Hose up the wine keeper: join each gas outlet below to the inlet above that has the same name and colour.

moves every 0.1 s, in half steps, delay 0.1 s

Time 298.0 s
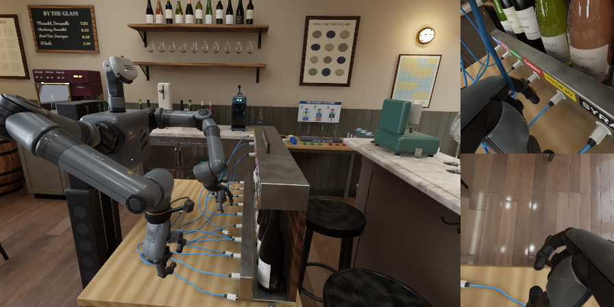C517 R463616386538580546454560435011t517527607i526566609m506543575r487541567e377524387 L492631498518597483464491407049t517495621i528403623m506456575r487459566e465544557

L493424545i499509501
L491430555t500501501i500506500
L488438563
R497500500 L488444566
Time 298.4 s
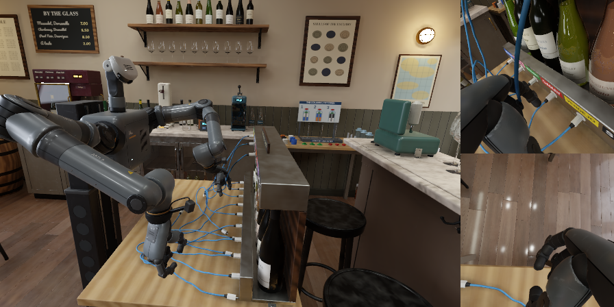C517 R464616386538580546454560435011t517527607i526566609m506543575r487541567e377524387 L491618508518597483464491407046t517496622i527411623m506456575r487459566e464533571

L486446567
L485450566
L483452564
L487462553
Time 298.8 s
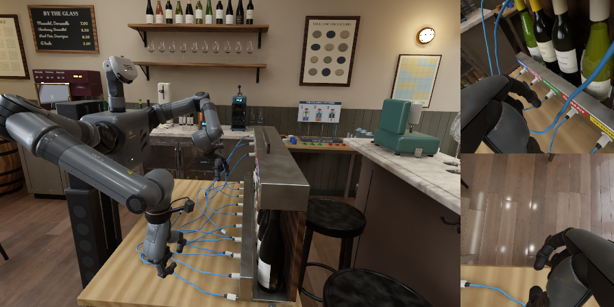C517 R463616386538580546454560435011t517527607i526566609m506543575r487541567e377524387 L487606524518597483465491407046t517496623i527411623m506456575r487459566e457525587

L489474538
L494486520
hold
hold
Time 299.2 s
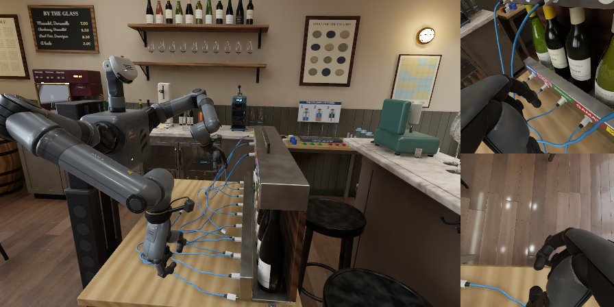C517 R463616386538580546454560435011t517527607i526566609m506543575r487541567e377524387 L486603528518597484465491407046t517496623i527411623m506456575r487459566e454523592

hold
hold
hold
L479502484t500497495i500506492
L455506463500502500500t500490487i499511486
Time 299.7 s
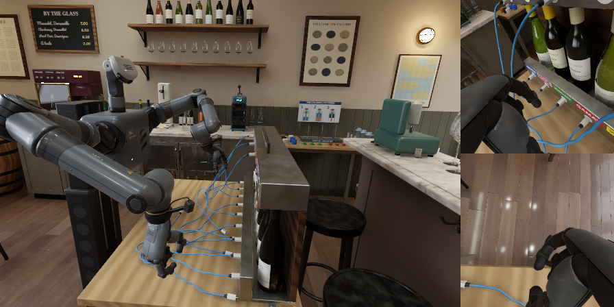C517 R463616386538580546454560435011t517527607i526566609m506543575r487541567e377524387 L486603528518597484465491407045t517496622i527411623m506456575r487459566e455523591

L440514441t500489486i499511487
L435520424500504500500t500490490i499510493
L448534406500506500500t500490496i499510498
L469546396500506500500t500490499i499505500
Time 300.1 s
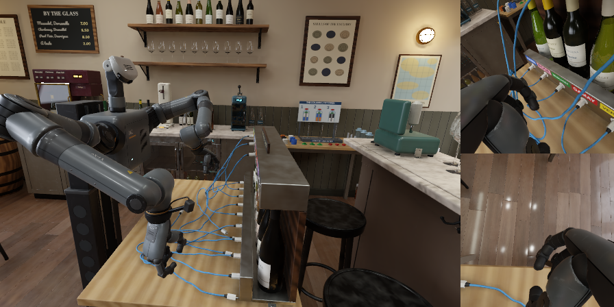C517 R463616386538580546454560435011t517527607i526566609m506543575r487541567e377524387 L473606514518597484462491408025t517483608i526426609m506456575r487459566e461526575

L497556394499506501500t500496500i499505500
L521564399499506501500i500504500
L542574412500506500500t500500499
L558582433499506499500t500498500
